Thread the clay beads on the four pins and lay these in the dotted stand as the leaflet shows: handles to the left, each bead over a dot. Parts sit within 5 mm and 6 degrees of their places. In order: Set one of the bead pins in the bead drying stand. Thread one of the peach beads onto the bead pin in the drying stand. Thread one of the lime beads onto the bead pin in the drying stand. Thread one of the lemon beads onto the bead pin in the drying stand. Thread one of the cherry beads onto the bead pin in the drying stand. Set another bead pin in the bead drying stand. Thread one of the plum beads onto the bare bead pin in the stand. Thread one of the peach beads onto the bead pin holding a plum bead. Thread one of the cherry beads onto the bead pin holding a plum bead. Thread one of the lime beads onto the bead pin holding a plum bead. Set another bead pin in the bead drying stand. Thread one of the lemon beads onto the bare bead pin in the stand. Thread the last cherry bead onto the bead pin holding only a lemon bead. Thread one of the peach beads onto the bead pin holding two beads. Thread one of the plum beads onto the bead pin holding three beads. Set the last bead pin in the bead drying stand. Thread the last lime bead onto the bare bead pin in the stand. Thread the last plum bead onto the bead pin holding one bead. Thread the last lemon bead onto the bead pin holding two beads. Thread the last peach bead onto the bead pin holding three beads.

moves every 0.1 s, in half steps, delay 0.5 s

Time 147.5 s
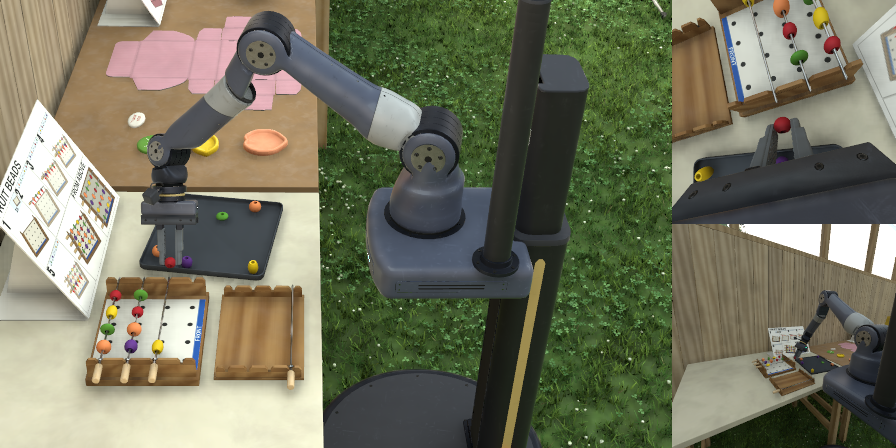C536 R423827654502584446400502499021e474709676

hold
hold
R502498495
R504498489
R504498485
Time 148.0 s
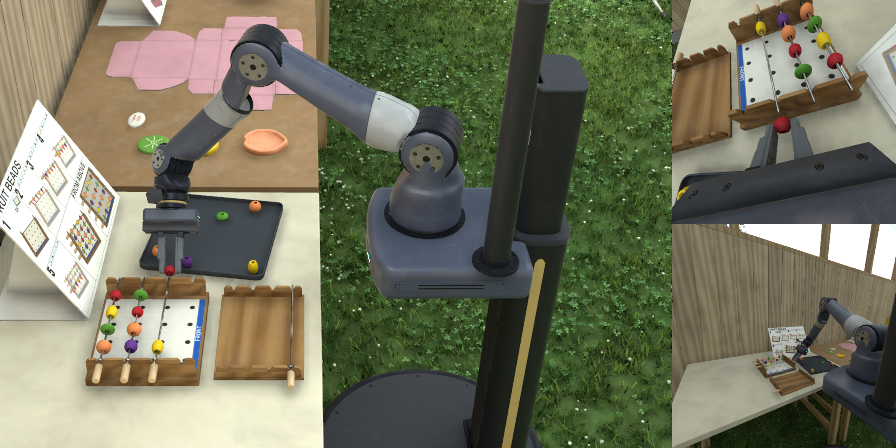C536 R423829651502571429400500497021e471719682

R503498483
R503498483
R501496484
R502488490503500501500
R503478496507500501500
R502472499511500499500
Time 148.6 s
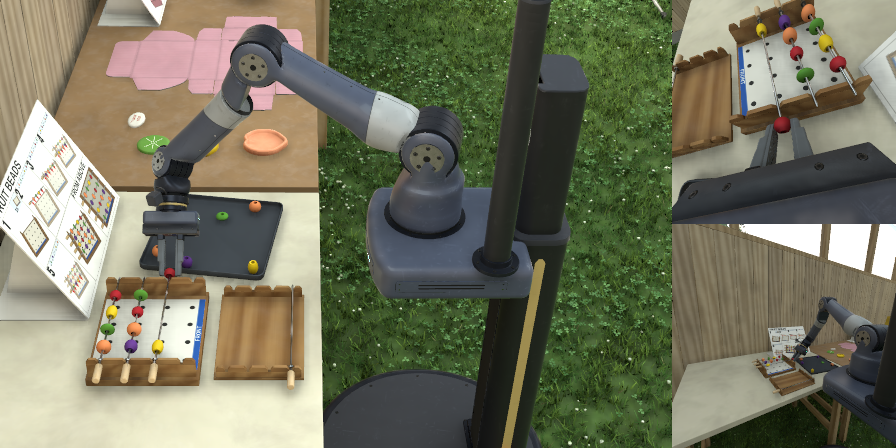C536 R423829648502571429400500497021e471718680

R500470496511498499500
R501476488509498500500
R504484480507500501500
R503492474
R503502470
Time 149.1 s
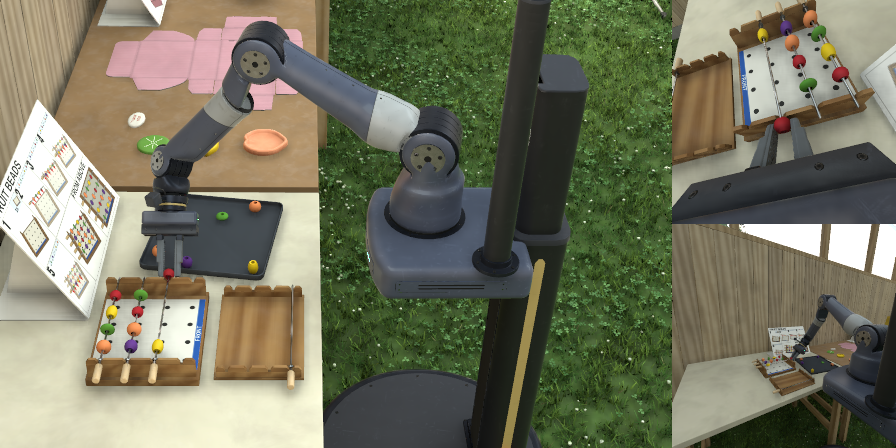C536 R423826645502573432400500497021e472715677

R504516467494500501500
R503528465488500499500
R502530462487500500500
R503526454487500500500
R504514443
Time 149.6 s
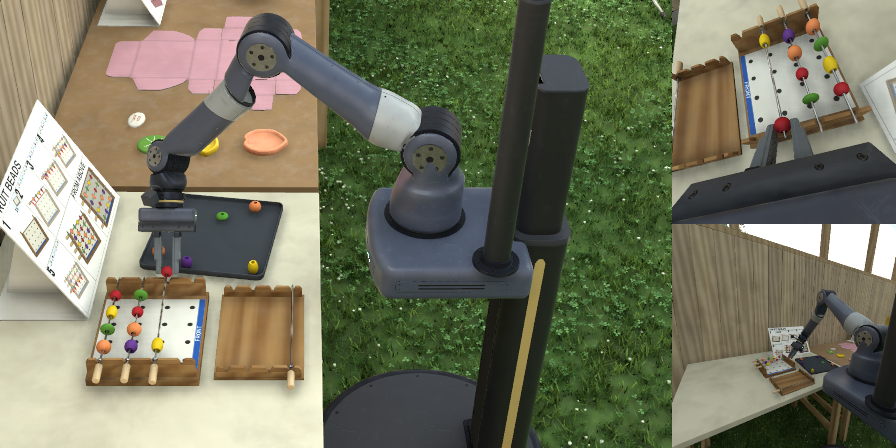C536 R423821640502578437400500497021e474709672

R503502432
R504498425
R503498423
R504498434
R504498452
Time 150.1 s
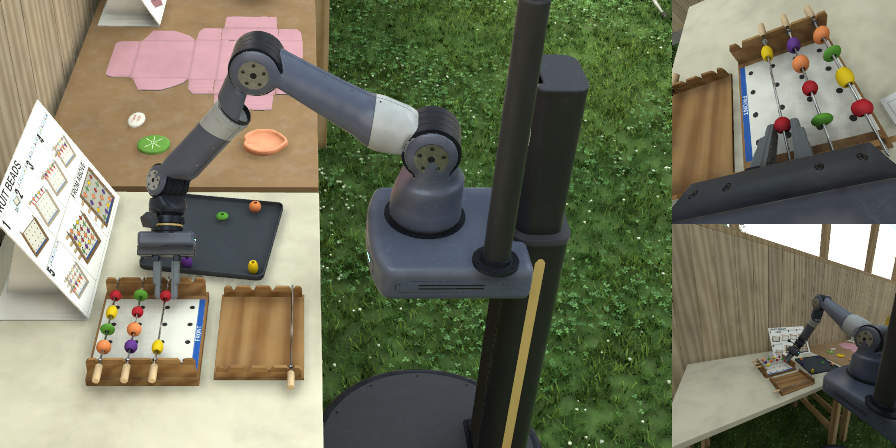C536 R424829629503571430400501497021e470716669

R503498474
hold
hold
hold
hold
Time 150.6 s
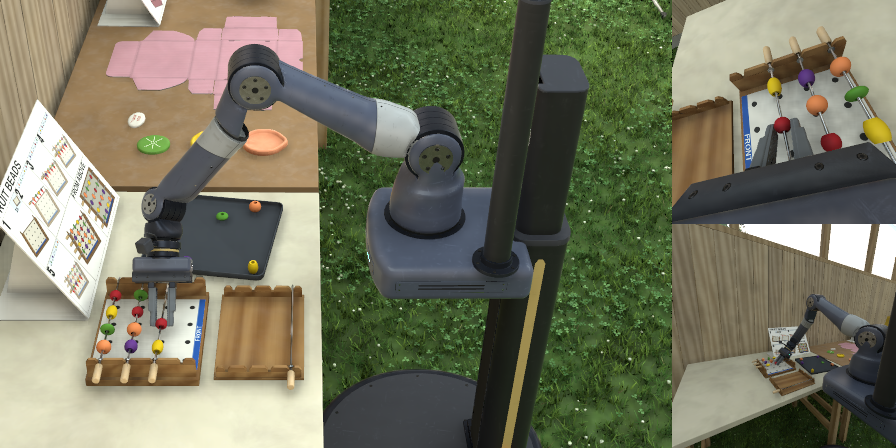C536 R424829609503571430400500496021e470716656

R501498502500500500515
hold
hold
hold
R503494501
R503472501503500501500
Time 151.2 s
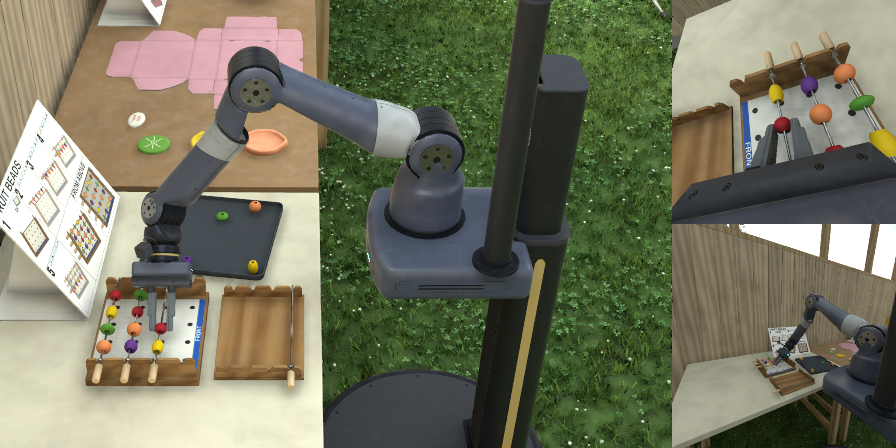C536 R424829607503571429400500497021e470716654

R503448505507500501500
R509434523514500502500
R518436547522500500500
R524458573529500501500
R528486591536498501500
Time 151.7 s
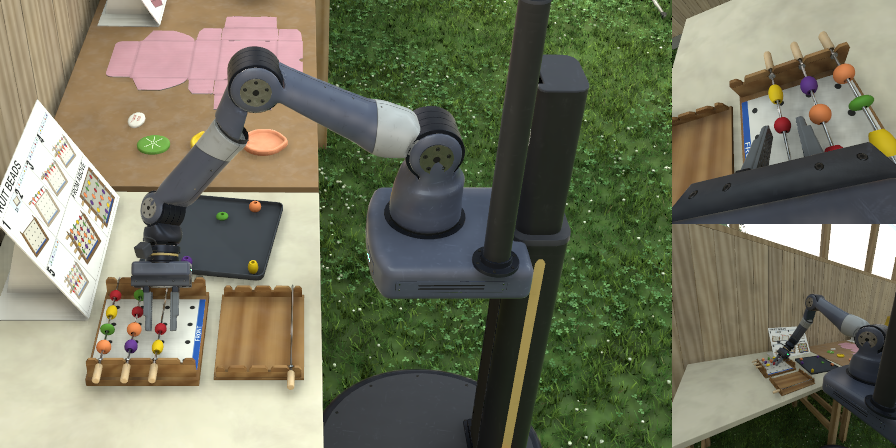C536 R424828607503571430400501497036e470716654

R533498597538498500500
R534498599537500502500
R533498597537500502500
R533498597538498500500
R531498598538498500500
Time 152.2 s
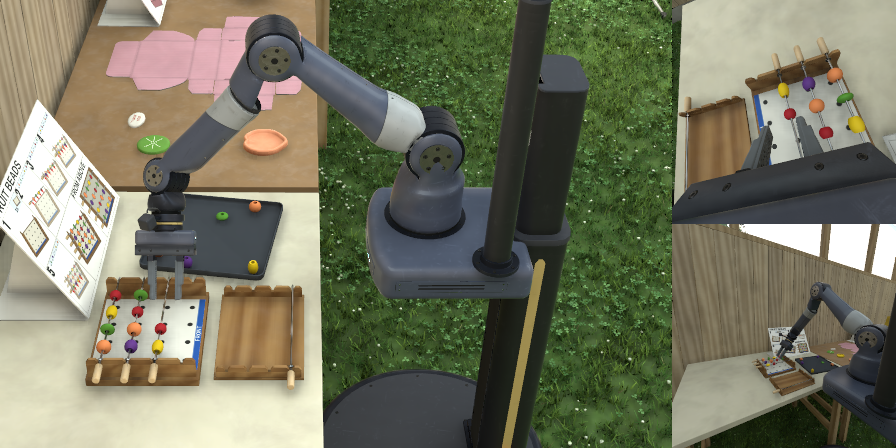C536 R427814617501582442400500497036e479700656

R533498597538500502500
R533498597538500502500
R532498595538500502500
R533500597538500502500
R532500595538500500500
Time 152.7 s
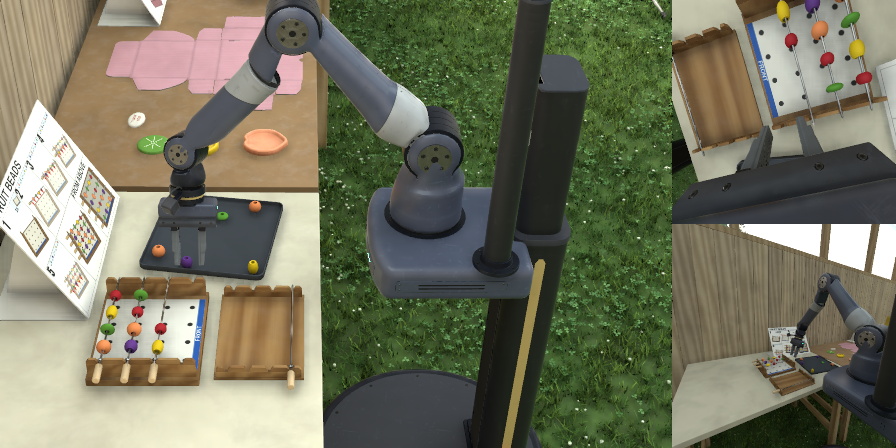C536 R436814643501596473400500496036e487690661

R532500595538498500500
R532500595538498502500
R532500595538500502500
R532504595538500502500
R532514595538500500500
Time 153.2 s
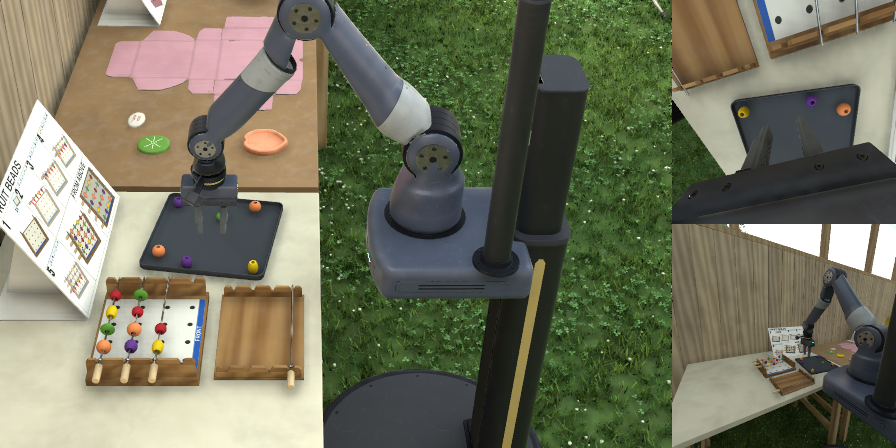C536 R444814670499600508400499496036e493685664

R534526595538500500500
R531536589536500501500
R530542586532500502500
R524538568525500501500
R520532550521500501500
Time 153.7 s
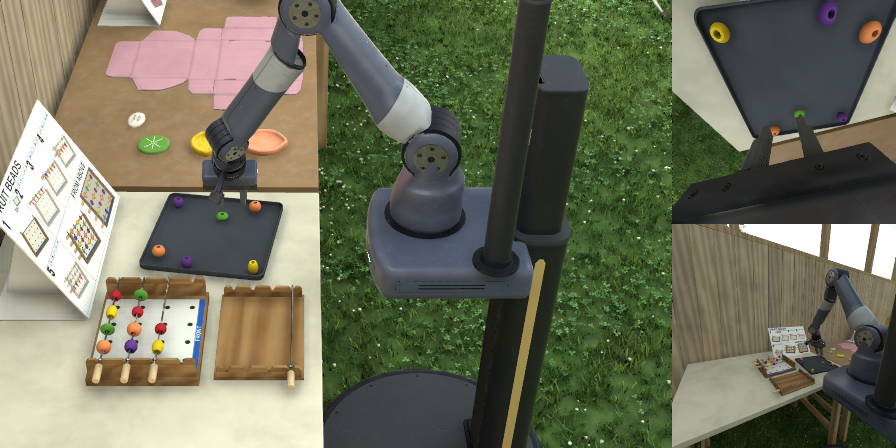C536 R452814696497591542400499495036e493685668

R510518526
R504506509504500500500
hold
hold
R501516502
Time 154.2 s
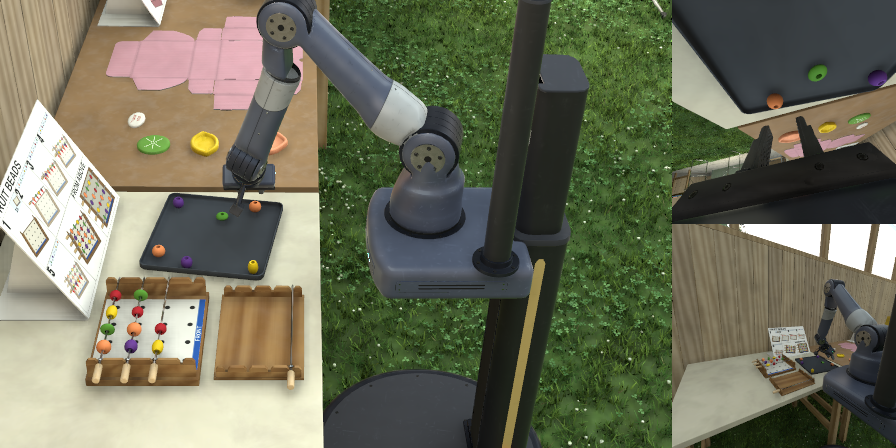C536 R460823719497575567400500495036e483697677

R499532503
R499538503
R500534500
R502530499
R502522499
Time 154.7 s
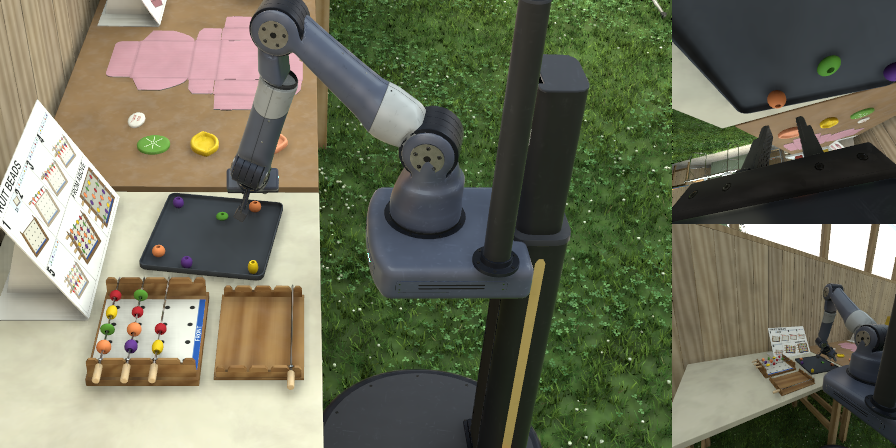C536 R461825723496571570400500495036e480700678

R503512501
hold
hold
hold
R502498499500500500464
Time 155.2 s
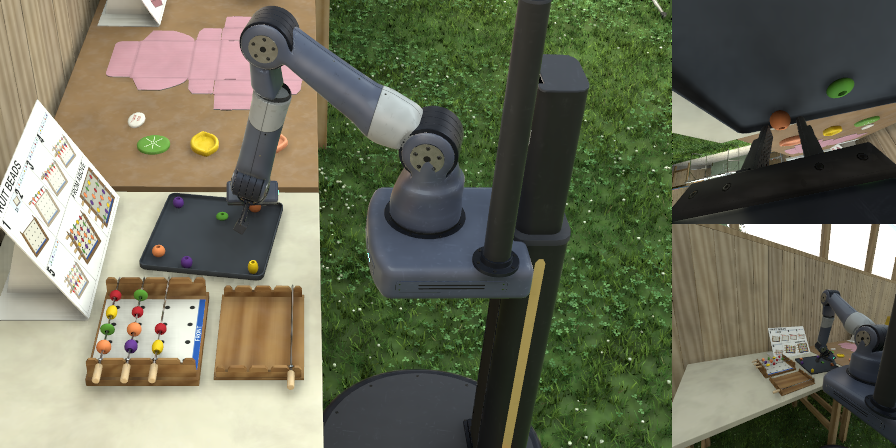C536 R461834723496571571400500495036e475709679

hold
hold
hold
R501486502497500499500
R501460502494500501500
R498438496489500501500
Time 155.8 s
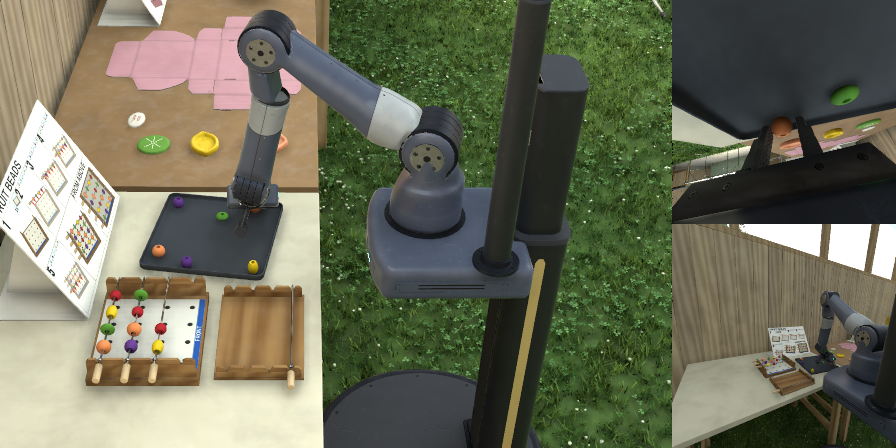C536 R461836723496571571400500495031e474710680

R496424491482500500500
R488436479475500499500
R476464463471500499500
R465484450466500498500
R461496446464500499500
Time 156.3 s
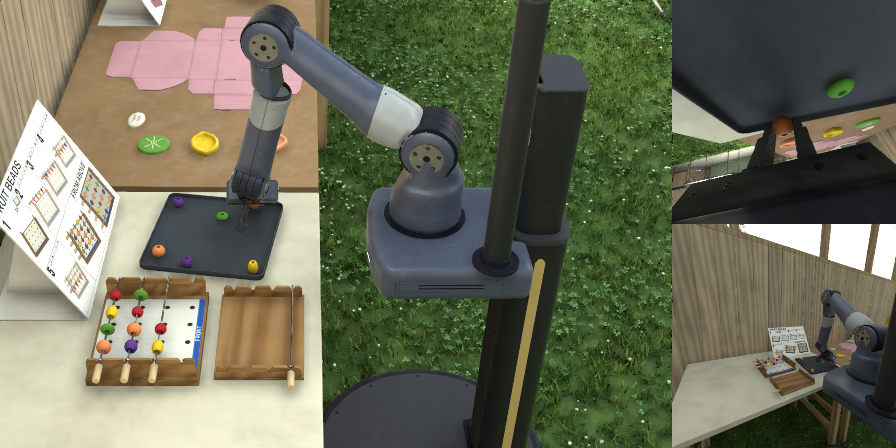C536 R461832723496572569400500495026e477706680

R461502446462500500500
R463502445462500498500
R462502443463502498500
R462504443464502499500
R464504442462500500500
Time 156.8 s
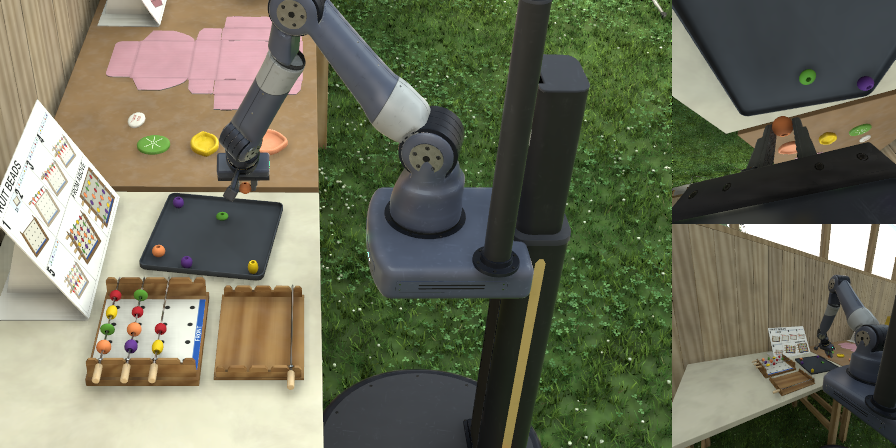C536 R456819715498587550400500495026e489690678

R464502444462500498500
R464504442462500498500
R464504442463500498500
R464504442464500499500
R465504441462500500500
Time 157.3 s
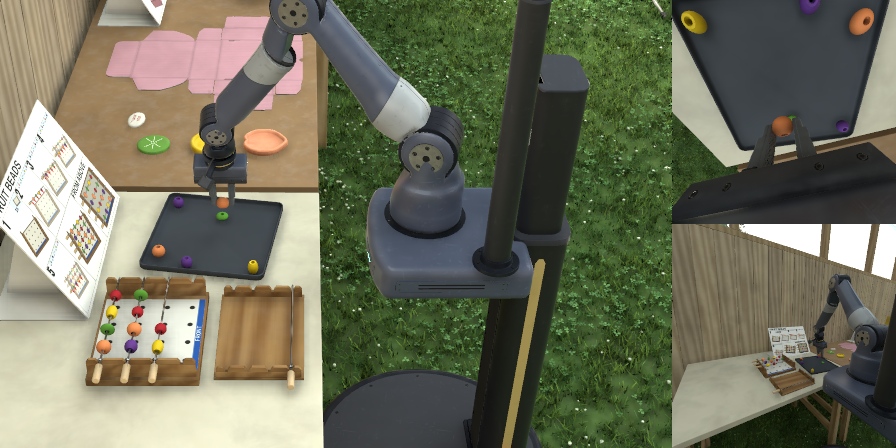C536 R445820699499598518400500496026e489690679

R465504441463502498500
R465506441463502498500
R471510439463500498500
R476512436462500498500
R481518432462502498500
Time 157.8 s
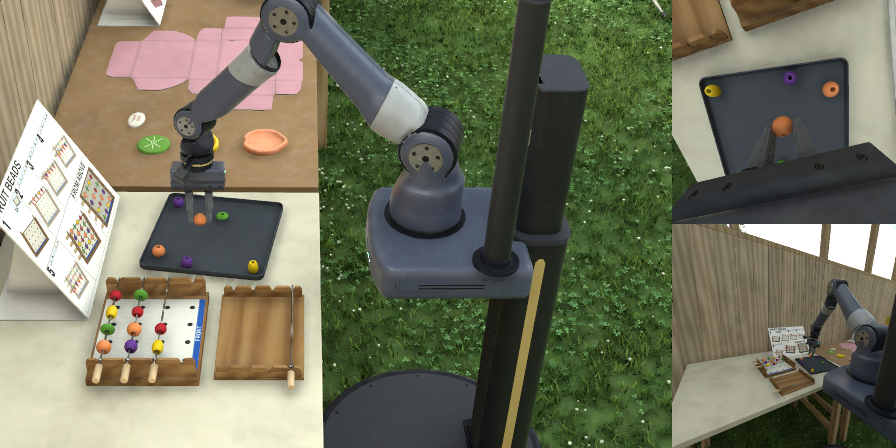C536 R434820683500599483400499496026e485695681

R489526430464502499500
R496530436469500499500
R502526448475500499500
R504518467484500499500
R505508487493500499500
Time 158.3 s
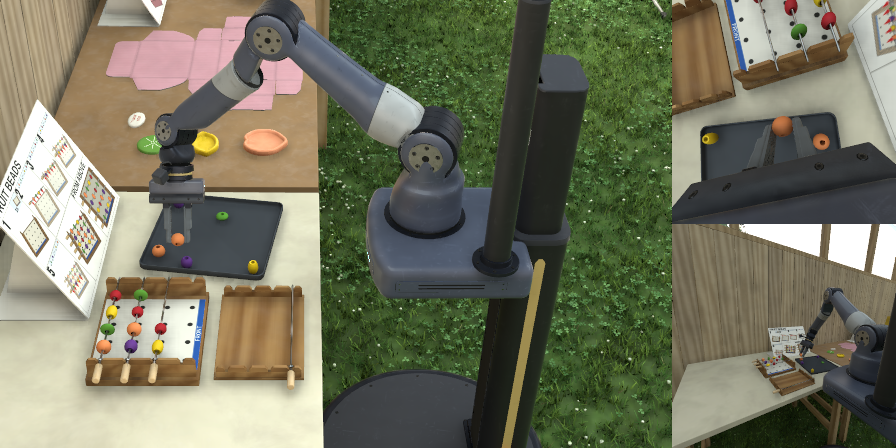C536 R425822666502587450400500496026e477706682

hold
hold
hold
hold
R504500498
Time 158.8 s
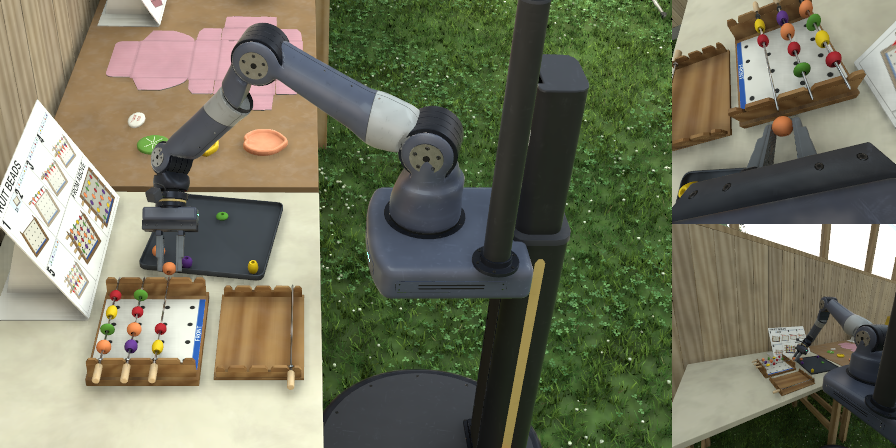C536 R423829651502571430400500497026e471718682

hold
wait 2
R503496496
R503494492
R504494485
R503496483
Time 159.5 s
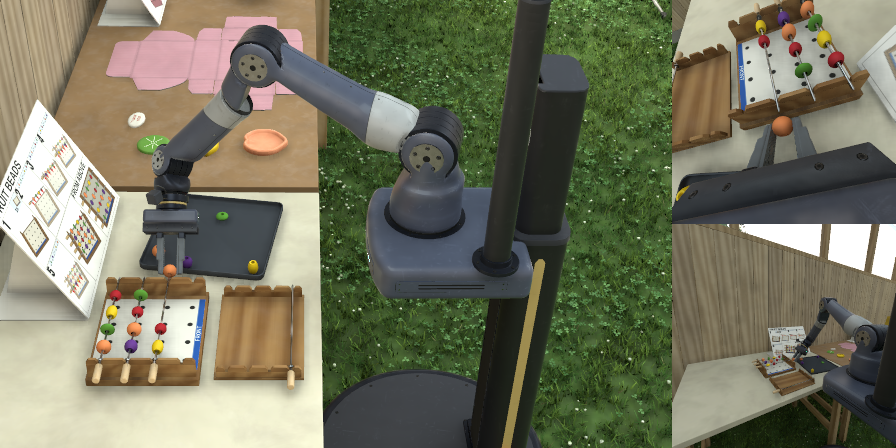C536 R423829651502571429400500497026e471719682

R503498483
R502496486
R502488490503500501500
R503480496507500501500
R504472498511500499500
R502470495511500499500
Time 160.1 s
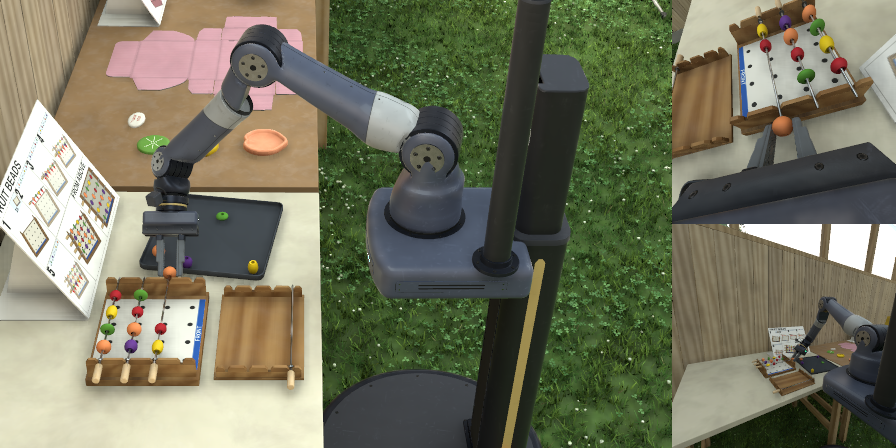C536 R423829648502571429400500497026e471718680

R501476488509500500500
R502484481507500501500
R503492474
R503502470
R502516466493500499500
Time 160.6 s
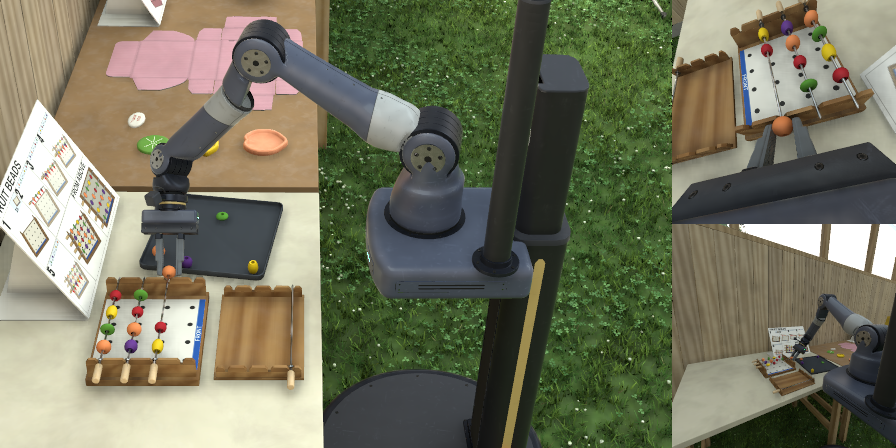C536 R423825645502574433400500497026e472713677

R503528465487500500500
R503530461487500500500
R504524456489500501500
R503514450492500502500
R503504445
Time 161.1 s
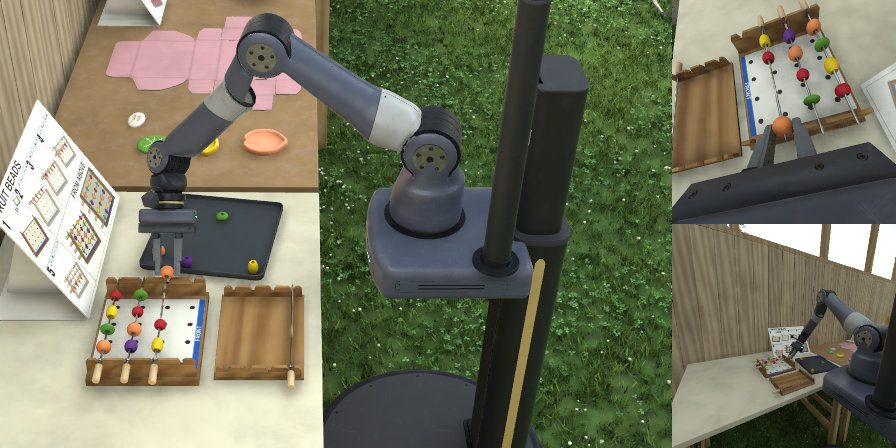C536 R423822639502578437400500497026e474709671

R504498452500500500500
R503498465
R502498481
hold
hold
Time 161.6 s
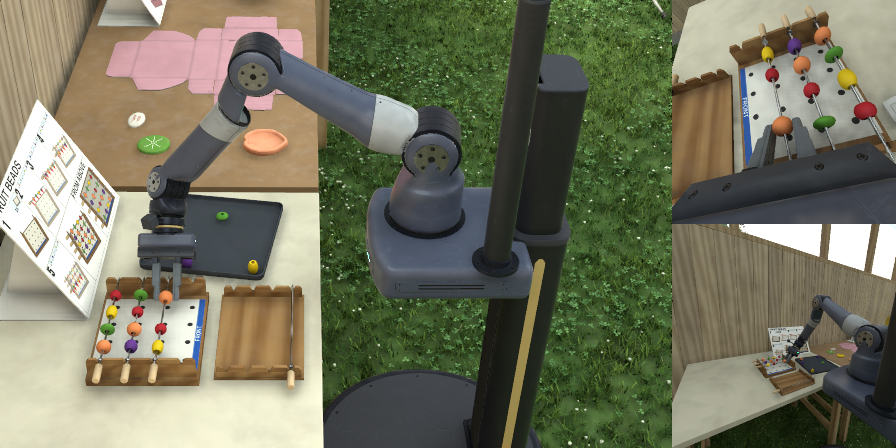C536 R424829627502571429400500497026e470716667

hold
hold
hold
R501498502
hold
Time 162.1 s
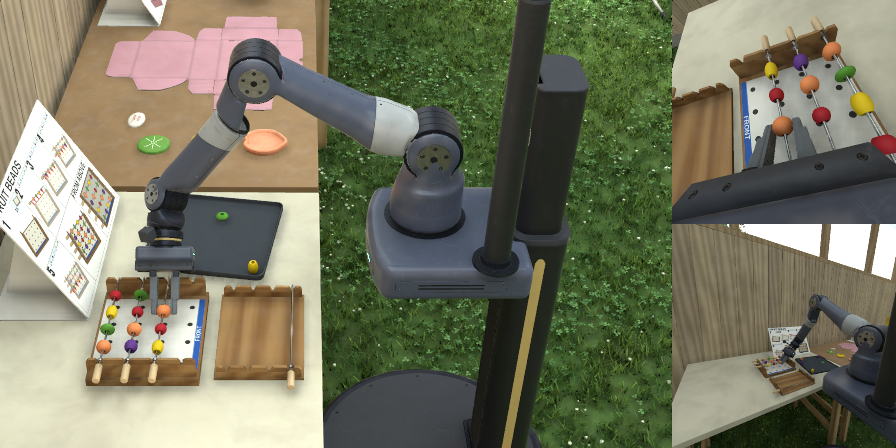C536 R424829619502571429400500497026e470716662

hold
hold
R503498501500500500515
R503498501500500500508
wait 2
R503482501501500502500
R501456502505498502500
R502438514512496506500
R506434537520492508500
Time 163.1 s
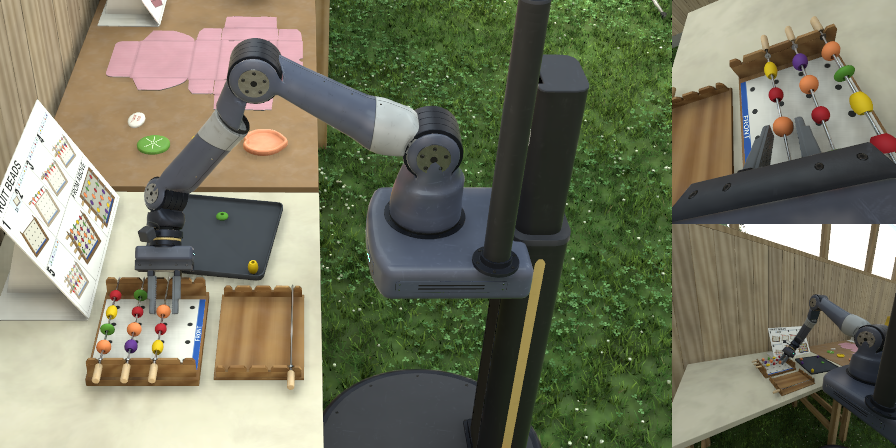C536 R424829619502571429400500497034e470716662

R510448562528490511500
R511474579532488511500
R511492588533486513500
R511496588533486513500
R512496590535486512500
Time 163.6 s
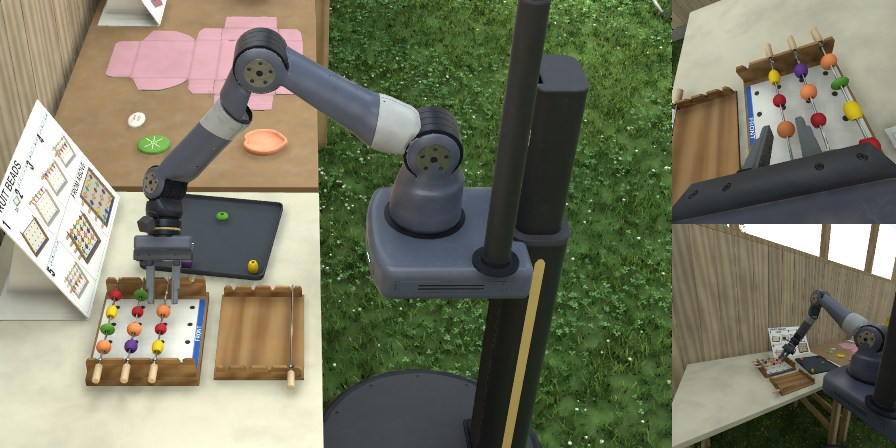C536 R424821620502574433400498495034e473709662

R514496589535486512500
R511496588534488515500
R509496589534488515500
R508498587535486512500
R504498587535486512500
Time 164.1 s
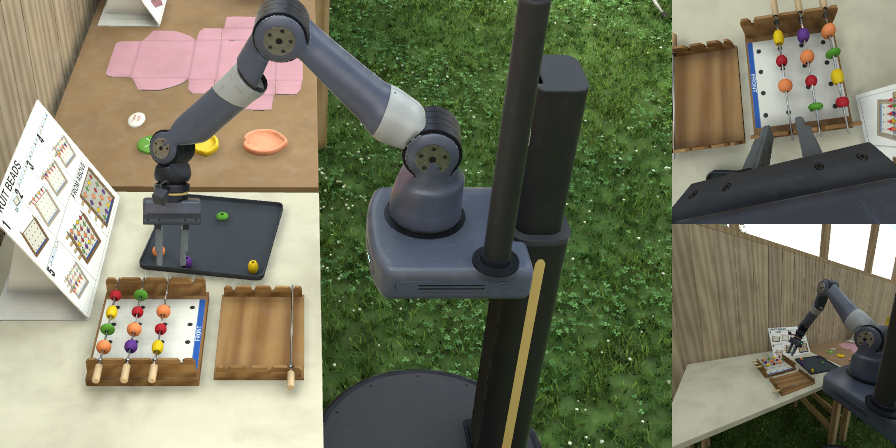C536 R426814641498590456402489482034e482696666

R498498585534488515500
R496500584536488514500
R489500583536488514500
R481500582536486514500
R474502581535488512500
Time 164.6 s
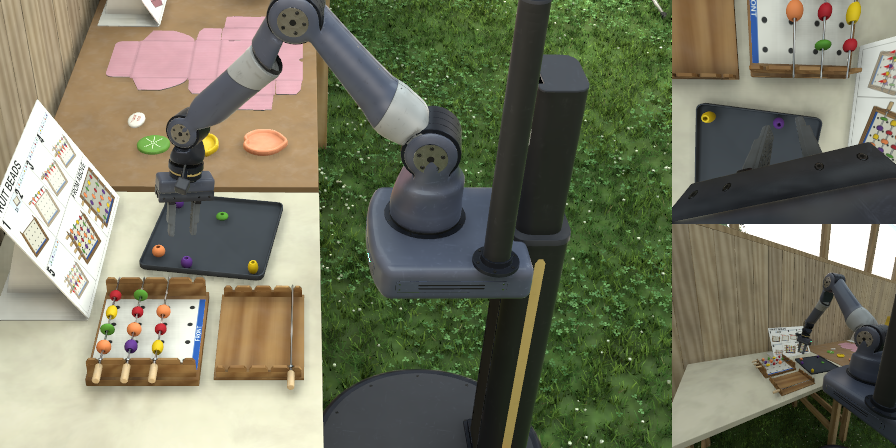C536 R429813666489598486407485466034e488689669

R466506578533488513500
R465514576533488513500
R471520574533488513500
R477526573531488514500
R484530569528490511500
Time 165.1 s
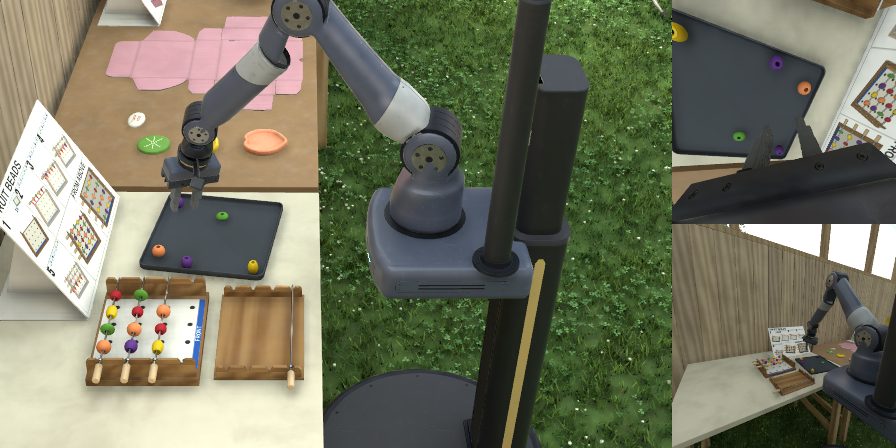C536 R426812689476596515414486451034e490688672

R490534567525490510500
R493534559523490511500
R496534553520492510500
R498524537514496507500
hold
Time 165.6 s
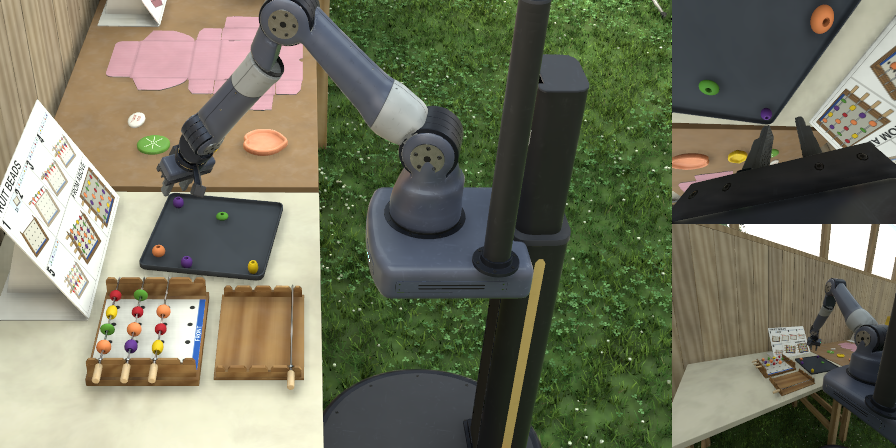C536 R417816709462584539422493438034e484695677

R501500502
hold
hold
hold
R504514500500500500495
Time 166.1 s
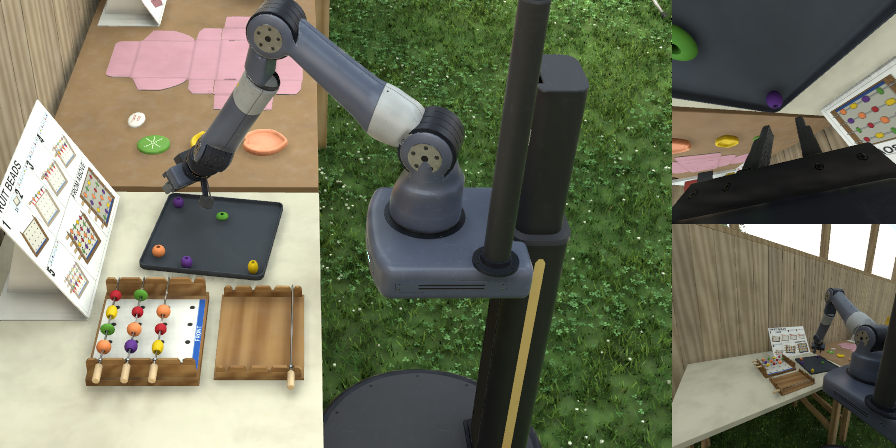C536 R415825725452571551427499432034e478706685

R504530500
R503534501
R503530501
R502526499
R502520499
R502510499
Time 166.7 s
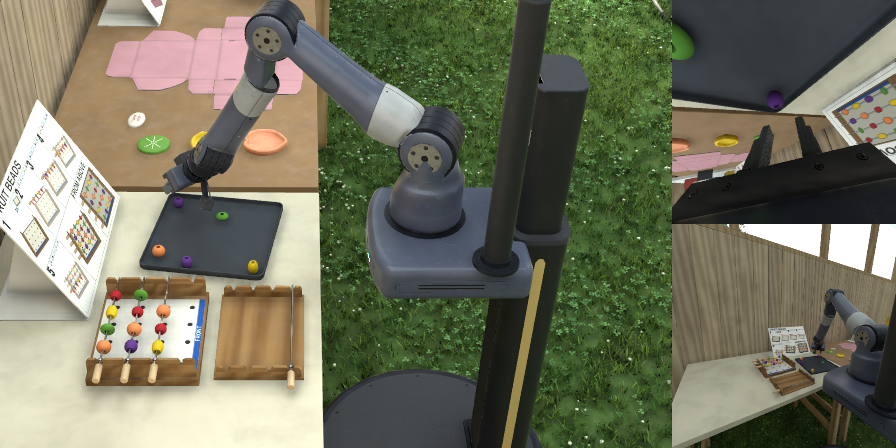C536 R415826725452571551427500432032e477707685

hold
hold
R501498502500500500471
hold
R502498499
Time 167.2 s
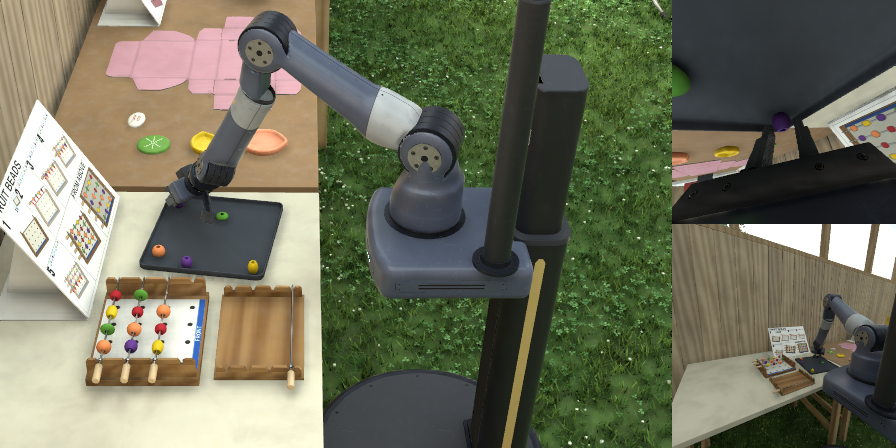C536 R415835725452571551427500432029e474714686

hold
R502494499
R501472502497500499500
R502446499492502497500
R506430493486506493500
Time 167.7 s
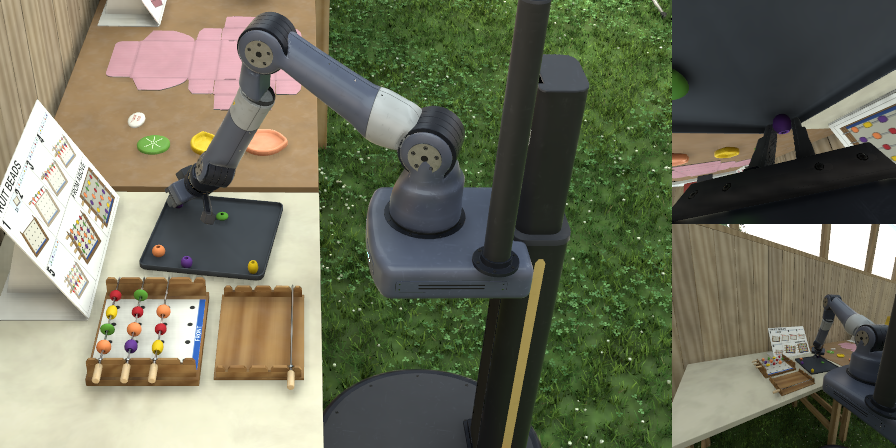C536 R415835725452571551427500432024e474714686

R510426484483508493500
R520446457481506493500
R533472425479506492500
R539490406478508491500
R540498403478510491500
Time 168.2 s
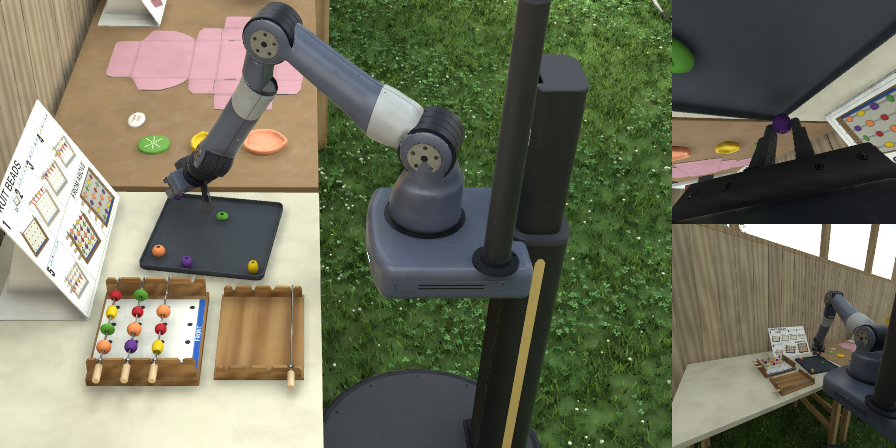C536 R415827725454574549426498433023e477709686

R538502402475510490500
R532502400472510487500
R521504408469512486500
R511504415466514485500
R496504427466514485500
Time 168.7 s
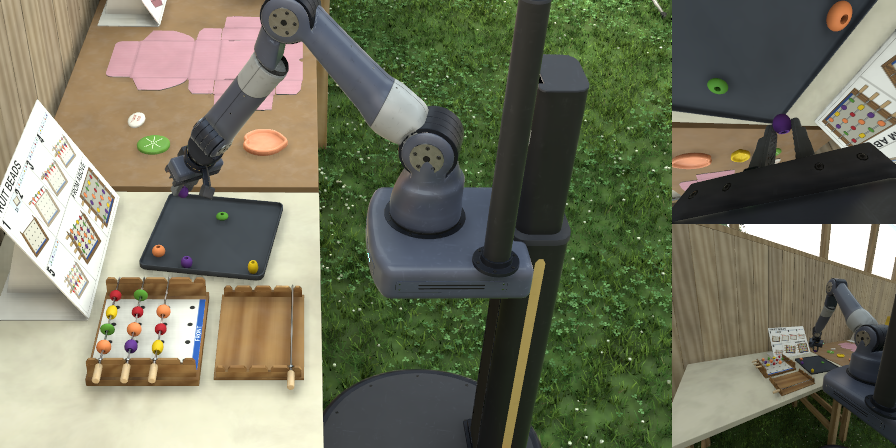C536 R422817707463585537421492439023e485694678

R488504437467512487500
R483508446465512488500
R484508452464512486500
R486508458464512486500
R489510463466512485500
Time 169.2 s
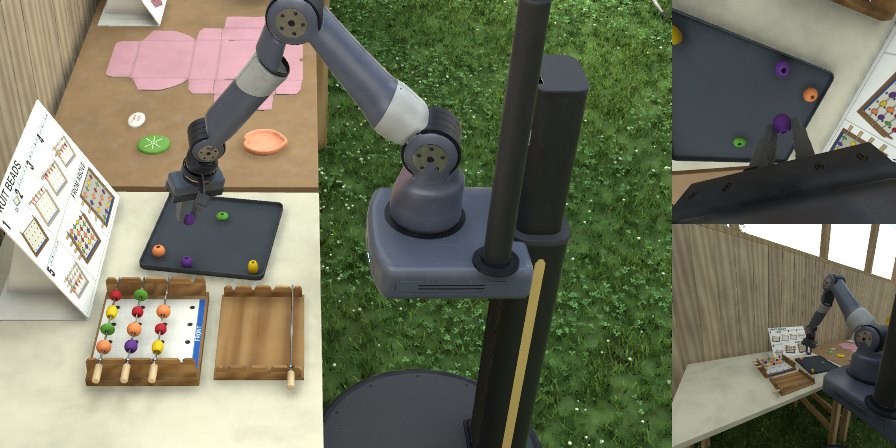C536 R428818682477596515413487452023e488690670

R493514466466514485500
R495514467467514487500
R499514470468512489500
R501514473465512488500
R501514473465512488500
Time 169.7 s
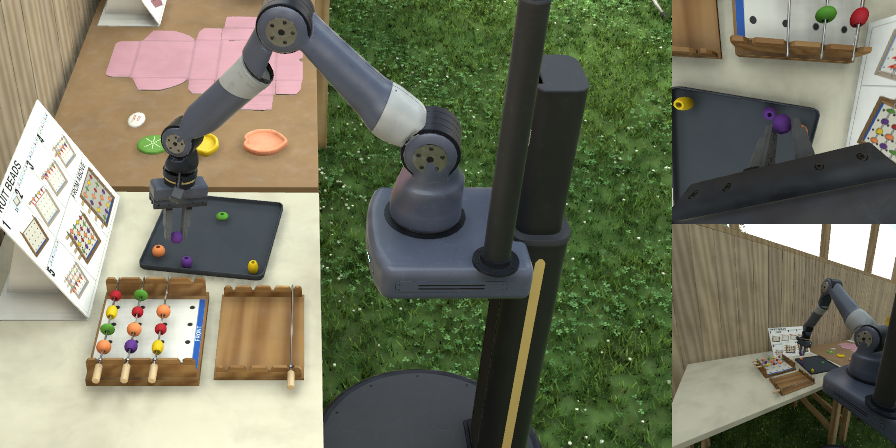C536 R423820668490598486407485467023e483695671

R502514472467512487500
R505516473467514487500
R504516476467514487500
R503512479471510490500
R505510482479508492500
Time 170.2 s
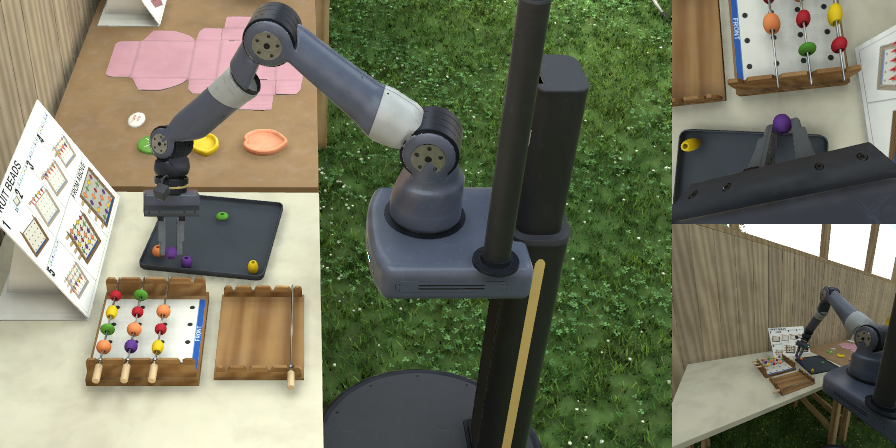C536 R422824659499590456402490482023e477705676

R504506489487506495500
hold
hold
R503496496
R504496489
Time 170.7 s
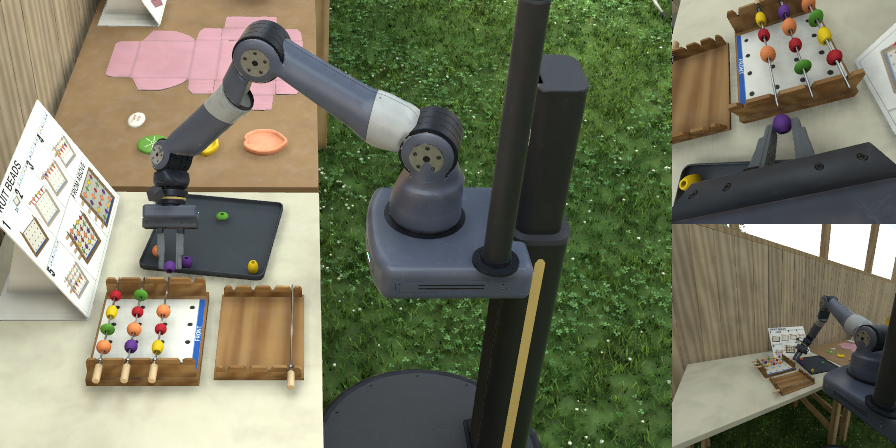C536 R423828653502573432400498495023e472716681

R504496485
R503498483
R503498483
R501496484
R502488490504500500500
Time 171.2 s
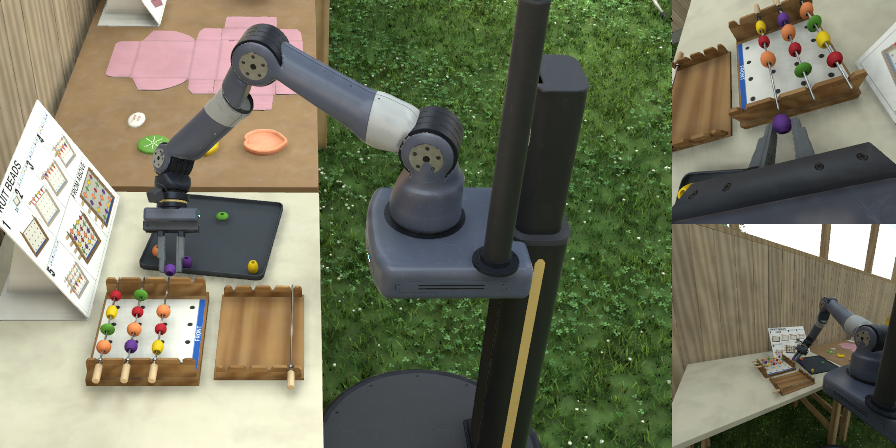C536 R423829651502571429400500497023e471719682

R503478496507500501500
R504472498509500500500
R502470495511500499500
R501476488509500500500
R502482481506500499500
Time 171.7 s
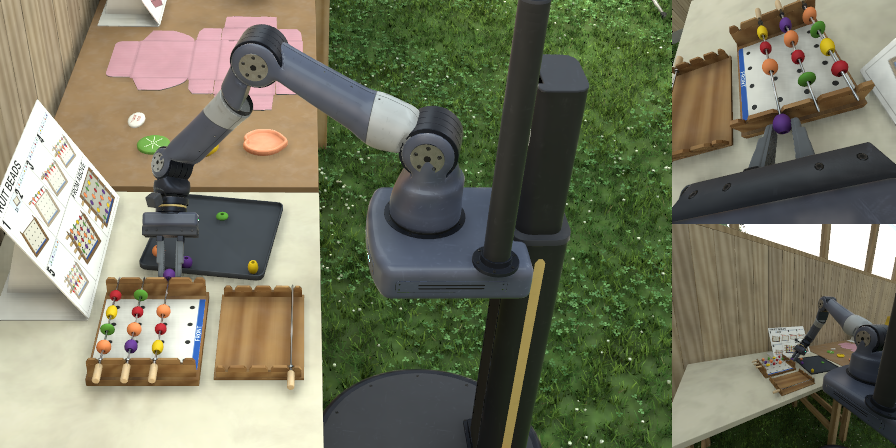C536 R423828647502571430400500497023e471718679

R503492474
R503502470
R502514468496500500500
R502524466489500501500
R503526470487500502500
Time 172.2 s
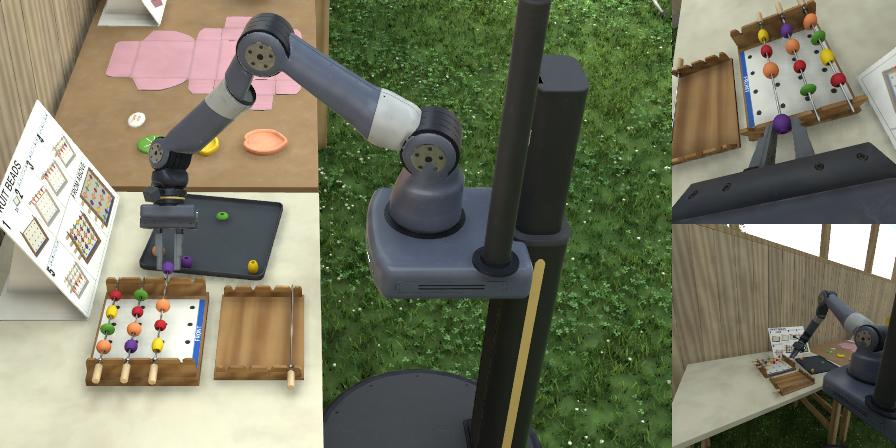C536 R423822645502577436400500497023e474710675

R503522474489500501500
R501514484493500499500
R502510490496500500500
hold
hold
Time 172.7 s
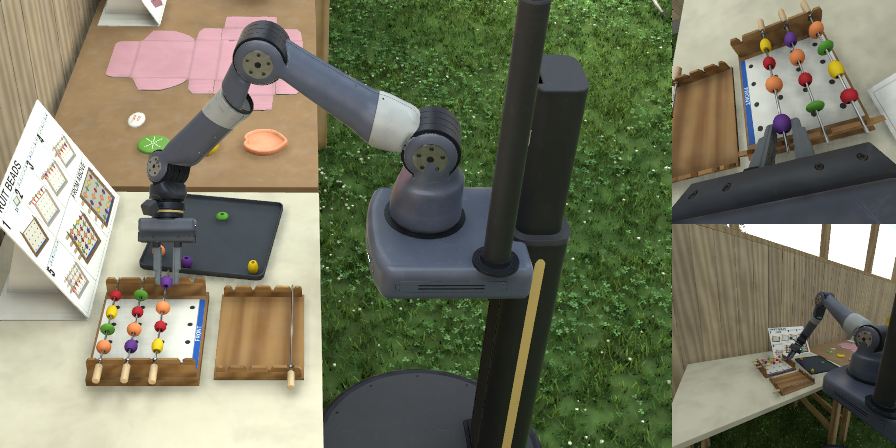C536 R424825636502574433400500497023e472712671

hold
hold
hold
hold
hold
